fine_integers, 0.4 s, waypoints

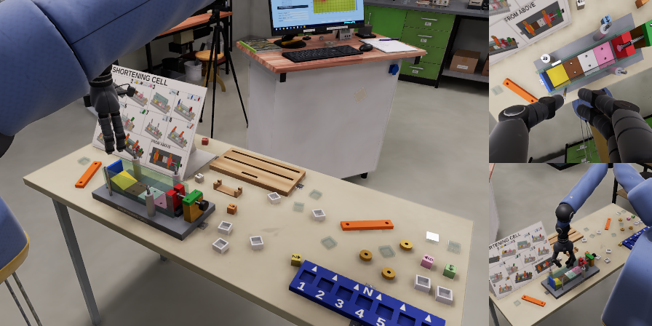R 562 -6 208, 0 1 -100, -59 -81 0, 22, tips 0 -23 176, 15 22 178, -15 22 177. Base. Camera -136 -712 727, 78 33 -53, 40 -92 2
56158,-556,20822,-29824,9688,95,2188,0,-2270,17612,1517,2155,17793,-1517,2180,17746,0,0,0

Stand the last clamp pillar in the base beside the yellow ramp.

56181,-514,20804,-29935,9553,125,2166,0,-2283,17610,1517,2167,17788,-1517,2106,17735,2692,9705,-593
